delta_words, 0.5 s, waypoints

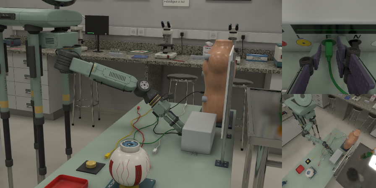R 194 481 1302, 73 64 -24, -31 1 -95, 26. Base. Camera 1294, 1 25 97, 100 -3 0

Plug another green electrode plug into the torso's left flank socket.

R left 11 up 8 away 3 tipaway 0 open 3
